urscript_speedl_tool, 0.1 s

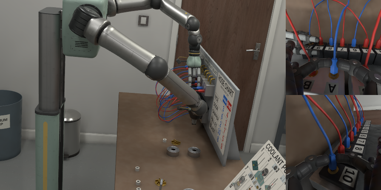R 338 735 1806, 7 48 87, 0 -87 48, 8, tips 0 -15 127, 23 87 141, 0 10 130, -23 78 145. L 327 597 1907, 7 99 -13, 3 13 99, 6, tips 0 15 129, 23 -78 145, 0 -10 131, -23 -77 145. Base. Camera 818, 3 34 94, 100 -9 0

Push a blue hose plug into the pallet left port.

speedl(in_tool([-0.018, -0.003, -0.007, -0.03, -0.21, -0.02]), a=5) # right
rq_move(255) # right
set_thumb([0.000, 0.000, 0.000]) # right
set_index([0.000, 0.000, 0.000]) # right
set_middle([0.000, 0.000, 0.000]) # right
set_ring([0.000, 0.000, 0.000]) # right
speedl(in_tool([-0.031, -0.003, 0.003, -0.05, -0.21, 0.21]), a=5) # left
rq_move(255) # left
set_thumb([0.000, 0.000, 0.000]) # left
set_index([0.000, 0.000, 0.000]) # left
set_middle([0.000, 0.000, 0.000]) # left
set_ring([0.000, 0.000, 0.000]) # left
set_base([0.000, 0.000, 0.00])
